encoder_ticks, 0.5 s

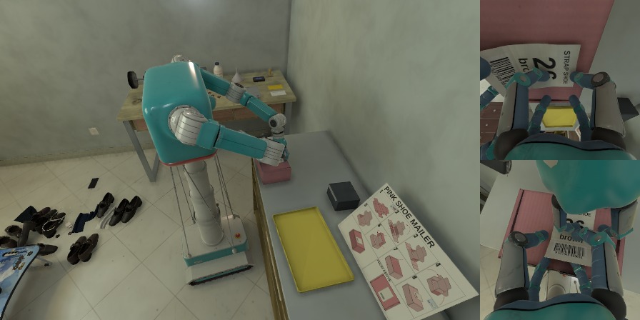R joints 61 21 -100 105 13 -78 -113, 391 -24 945, 63 14 -77, -45 -74 -50, 49, tips 0 -32 123, 32 0 123, 0 31 123, -32 0 123. L joints 62 3 -71 52 70 -63 -82, 460 -68 931, -1 -28 -96, 76 63 -18, 46, tips 0 29 123, 30 0 123, 0 -31 123, -31 0 123. Torso joints 644. Base. Camera 53 -998 1842, 14 73 -67, 97 -25 -6
2744,2283,907,3247,2201,1164,758,49,0,-32,123,32,0,123,0,31,123,-32,0,123,2752,2082,1236,2644,2849,1330,1116,46,0,29,123,30,0,123,0,-31,123,-31,0,123,644,0,0,2048

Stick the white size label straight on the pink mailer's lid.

2744,2283,908,3247,2202,1164,758,50,0,-32,123,31,0,123,0,32,123,-32,0,122,2746,2080,1236,2638,2852,1334,1110,49,0,32,123,31,0,123,0,-31,123,-31,0,123,644,0,0,2048
